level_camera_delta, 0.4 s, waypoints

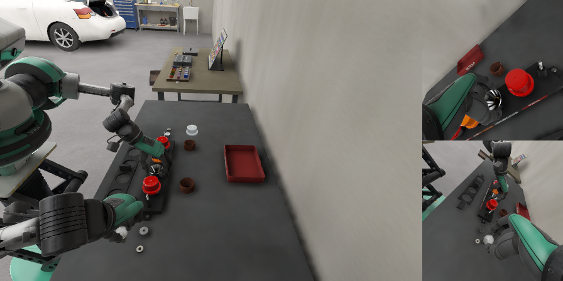R -179 454 269, 1 100 0, 13 -1 99, 15, tips 15 32 124, 23 64 126, 6 60 125, -10 43 55, -22 42 50. L -173 544 559, 0 100 0, -100 0 -2, 44, tips 14 -18 124, 23 -76 125, 6 -77 125, -10 -43 56, -22 -42 51. Base. Camera 596, 3 58 81, 100 -5 0

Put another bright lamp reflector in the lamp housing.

R500500500500500500485t502520493i498484495m500498499r500501501l500500500 L500508500500500500485t500492499i500504499m500504499r500500500l500500500 B500500500
